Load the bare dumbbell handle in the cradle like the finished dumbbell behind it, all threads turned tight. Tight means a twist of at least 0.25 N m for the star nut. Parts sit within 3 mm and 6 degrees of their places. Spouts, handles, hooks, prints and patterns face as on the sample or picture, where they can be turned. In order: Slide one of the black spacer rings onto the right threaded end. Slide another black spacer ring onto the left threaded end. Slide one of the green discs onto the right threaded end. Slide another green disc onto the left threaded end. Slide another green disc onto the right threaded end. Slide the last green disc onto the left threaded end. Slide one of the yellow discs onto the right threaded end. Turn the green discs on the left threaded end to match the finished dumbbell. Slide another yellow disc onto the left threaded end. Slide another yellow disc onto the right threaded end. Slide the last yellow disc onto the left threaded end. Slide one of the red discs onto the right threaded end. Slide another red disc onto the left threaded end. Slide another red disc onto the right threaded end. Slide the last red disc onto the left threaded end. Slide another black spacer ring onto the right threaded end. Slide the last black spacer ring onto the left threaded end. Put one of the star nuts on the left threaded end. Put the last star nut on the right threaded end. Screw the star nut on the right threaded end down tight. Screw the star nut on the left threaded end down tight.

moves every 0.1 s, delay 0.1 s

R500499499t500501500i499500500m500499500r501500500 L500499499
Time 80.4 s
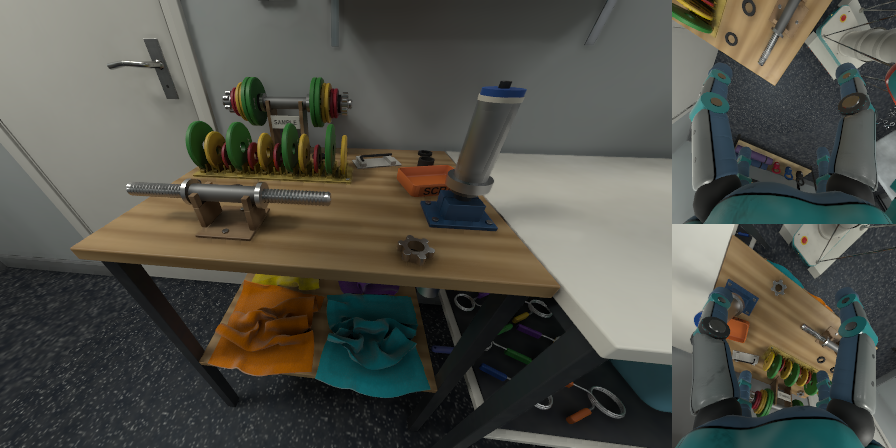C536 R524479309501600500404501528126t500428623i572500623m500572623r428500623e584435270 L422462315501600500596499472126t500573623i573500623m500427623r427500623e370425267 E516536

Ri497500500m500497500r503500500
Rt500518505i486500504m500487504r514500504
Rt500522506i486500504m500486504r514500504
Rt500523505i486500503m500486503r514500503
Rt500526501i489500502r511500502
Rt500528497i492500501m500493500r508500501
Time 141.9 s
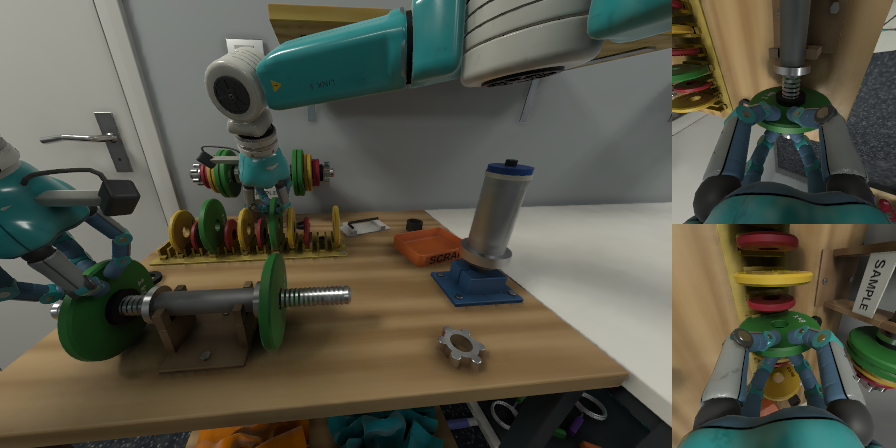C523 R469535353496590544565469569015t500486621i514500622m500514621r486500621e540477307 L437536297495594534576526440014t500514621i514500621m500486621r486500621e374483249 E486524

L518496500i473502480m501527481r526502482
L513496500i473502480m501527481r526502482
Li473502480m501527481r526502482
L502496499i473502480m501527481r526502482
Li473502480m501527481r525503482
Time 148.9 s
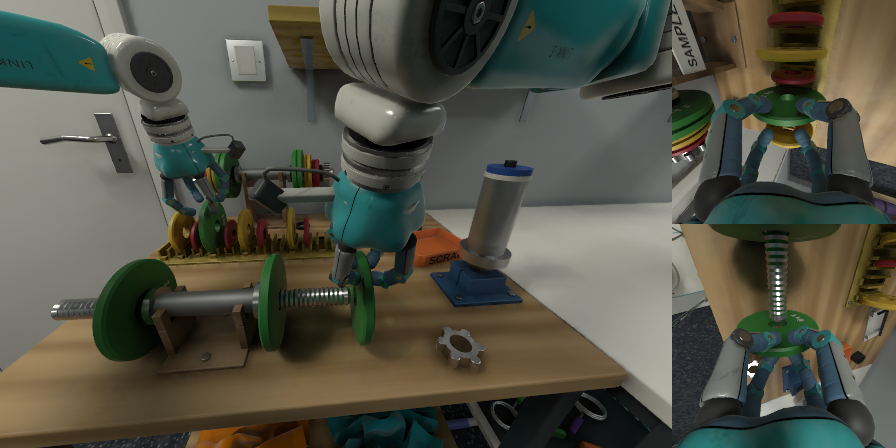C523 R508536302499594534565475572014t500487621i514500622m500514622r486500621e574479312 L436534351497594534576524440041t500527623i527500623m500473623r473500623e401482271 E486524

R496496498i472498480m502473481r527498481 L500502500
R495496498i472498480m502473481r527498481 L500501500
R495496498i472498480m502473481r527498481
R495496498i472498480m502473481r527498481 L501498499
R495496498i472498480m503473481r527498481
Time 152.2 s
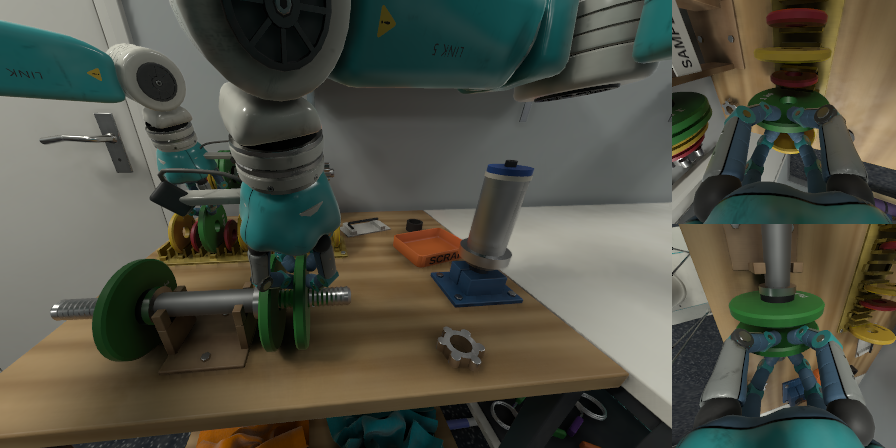C523 R490536300499594534565474572014t500486621i514500622m500514622r486500621e556480311 L436536351497594533576524440015t500514621i514500621m500486622r486500621e402482271 E486524

Ri471498479m503473481r526498481 Lt500487492i480500488m500522486r519500488
Ri471498479m503473481r526498481 Lt500488493i482500489m500520488r518500490
Rt501517489i472498480m502474482r525498482
R500499499t500509495i485499492m502487493r513499493 L501493498
R499499499t500499500i500500501m500500501r500500501 L501488498
R499498498t500498500i502500500m500502500r498500500 L501480497t500487492i481500488m500522486r519500488
R499498498t500497500i503500500m500503500r497500500 L501472495t500485491i478500486m500524484r522500486
Rt500497500i504500499m500503499r497500499 L501466483t500483489i475500483m500527481r525500483
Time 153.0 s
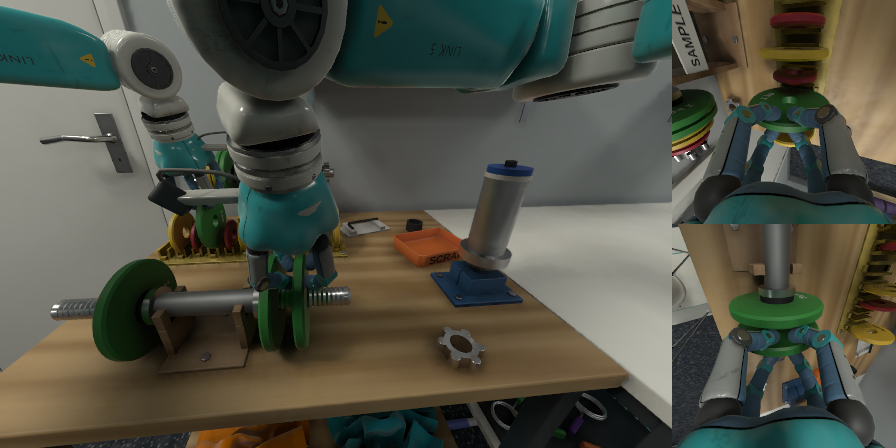C523 R490536300499594534565474572020t500484622i516500623m500517623r484500622e556480311 L436529350497594533576524440015t500514621i514500621m500486622r486500621e400479270 E486524

Rt500492501i509500500m500508500r492500500 L502464468t500482488i474500482m500528480r526500482
R501494496t500491501i511500500m500510500r491500501 L499470459499501501500
R502488494t500491501i512500501m500508501r493500501 L494476458497504502500
R504479495t500495501i508500501m500504501 L485486460493509503500
R506471497t500499501i502500501 L476497463490513505500
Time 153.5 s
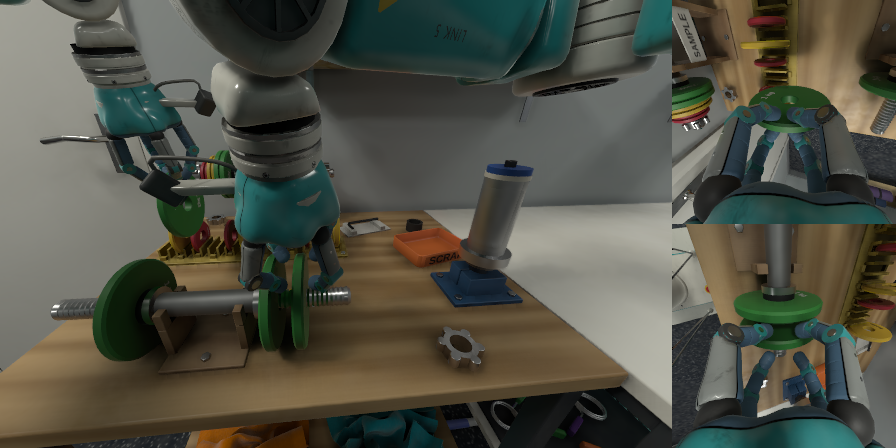C523 R490532299499594534565474572039t500473623i528500623m500526623r475500623e556477311 L434517331497596529571522433014t500514621i514500621m500486622r486500621e387472262 E486524

R509476515501500500500t500501500i498500500e514473503 L469504464492513503500
R512490541503500501500e525478503 L466506464497510499500
R513499557504500501500i498500500 L467508463503504496500
R514503561504500501500 L471512461506496495500
R513504561504500501500 L478515462507490496500
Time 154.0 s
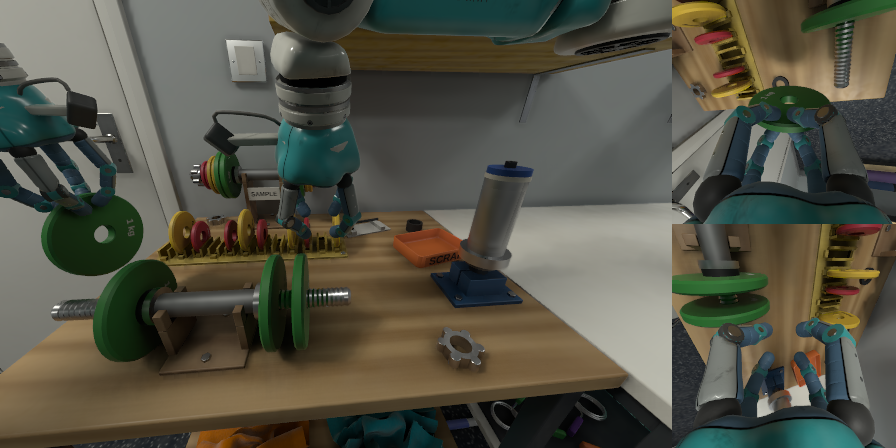C523 R496527321498592539565472570039t500474623i526500623m500526623r475500623e569470313 L417523311502596527563520425014t500514621i514500621m500486622r486500621e368474242 E486524

R513504561504500501500 L486516465506486498500
R511507556504499501500 L494517469504487500500
R508511548 L500517473502491501500
R504512534502500501500 L503514479501496500500
R500511521 L503508486
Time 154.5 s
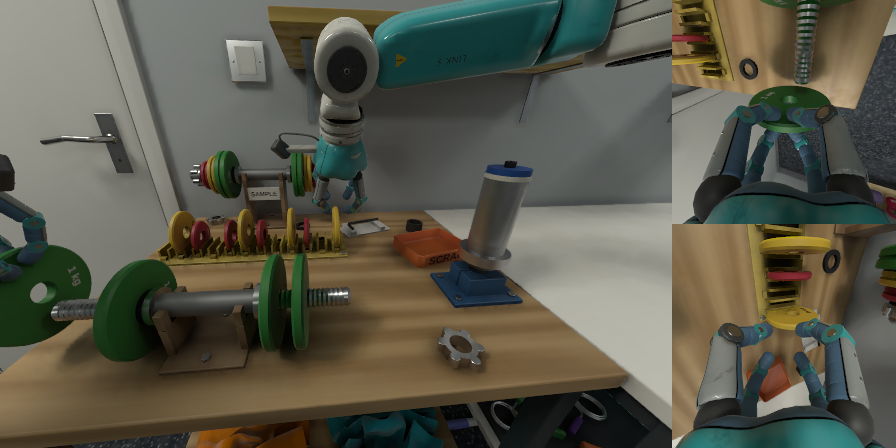C523 R501532350497590543565469569039t500474623i526500623m500526623r475500623e573473312 L413534296497594534576524439014t500514621i514500621m500486622r486500621e362477229 E486524

R499507510 L502502492
R500502503
hold
L501496499
hold
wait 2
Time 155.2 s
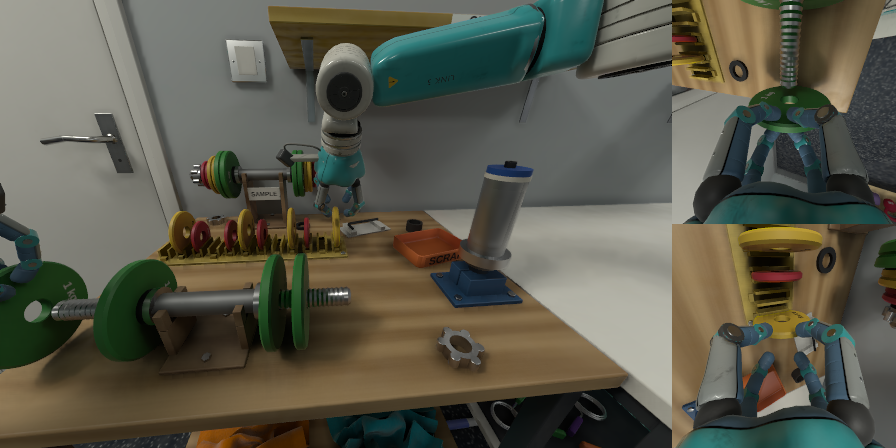C523 R501535353496590544565469569039t500474623i526500623m500526623r475500623e572475313 L414535294497594534576524439014t500514621i514500621m500486622r486500621e361478228 E486524

Lm501528479
hold
L500497499
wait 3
R501499499 L502497499
R501501501 L504497500
R501503502 L504497500501499501500
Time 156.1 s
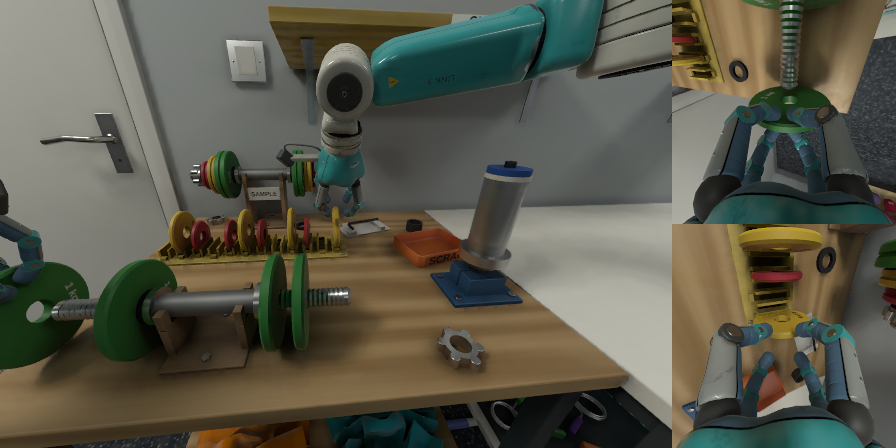C523 R501535353496590544565469569039t500474623i526500623m500526623r475500623e572475313 L414536294497594534576524439014t500514621i514500621m500486622r486500621e362479229 E486524

R500504501 L503497500
R500504501 L503497499
R500503501 L503496499
R501503501 L504496499500500501500
R501503502 L504497499
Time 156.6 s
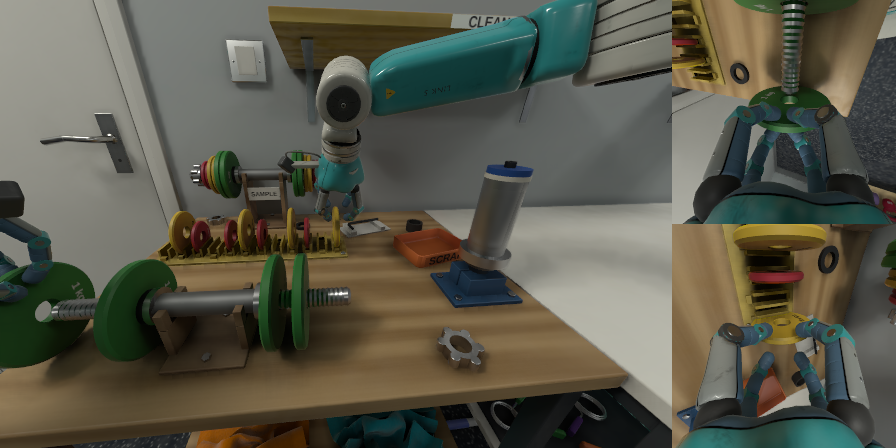C523 R501538354496590544565469569039t500474623i526500623m500526623r475500623e572477312 L416536295496594534576525440014t500514621i514500621m500486622r486500621e363480231 E486524

R500503502 L503497499
R500503501 L502497499
R500503501 L503497500
R501503501 L505496500
R501503501 L505496499t500483489m501529479
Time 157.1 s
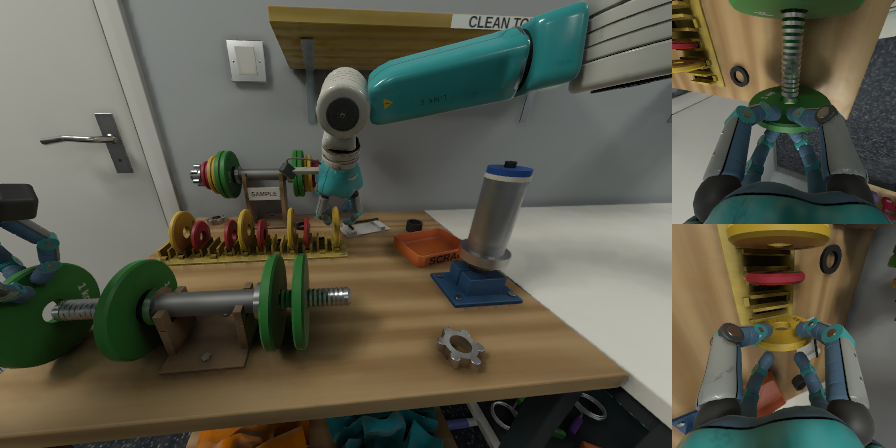C523 R501541356496590544565469569039t500474623i526500623m500526623r475500623e571478312 L417537295496594534576525440014t500514621i514500621m500486622r486500621e363480232 E486524

L505496499
R500499499 L505496499
L506496499
L506496499
L507497499
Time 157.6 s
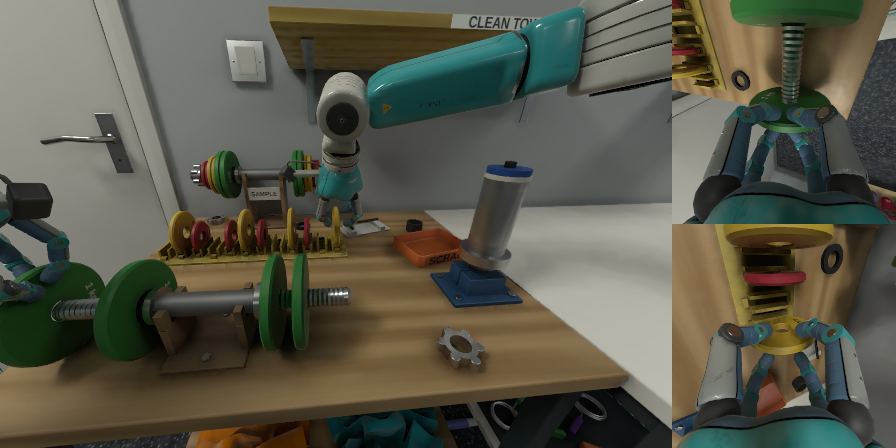C523 R501541356496590544565469569039t500474623i526500623m500526623r475500623e571479312 L420537295496594534576525440014t500514621i514500621m500486622r486500621e365481235 E486524

L506497499m501529478
L506497499
L505497499
hold
Lm501529478
